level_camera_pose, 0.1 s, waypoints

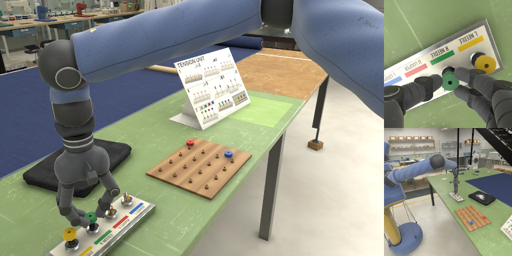R -234 491 571, 0 100 0, -88 0 -48, 17, tips 0 -20 176, 15 18 178, -15 20 178. Base. Camera 1422, 0 43 90, 100 0 0
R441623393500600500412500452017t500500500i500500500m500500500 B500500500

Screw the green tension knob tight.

R441623393500600500404500473002t500507497i500495499m500494498 B500499500
